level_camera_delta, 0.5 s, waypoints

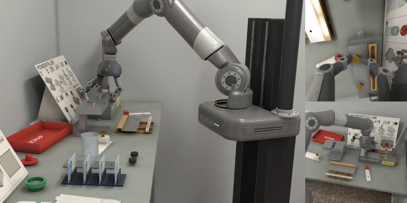R -202 395 1831, -5 100 2, -97 -5 25, 23, tips 0 -25 176, 30 125 157, 0 22 178, -30 125 157. Base. Camera 493, 0 22 98, 100 -2 0

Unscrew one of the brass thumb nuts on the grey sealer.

R499501501500405500482t500508497i500486511m500490496r500486511 B500500500
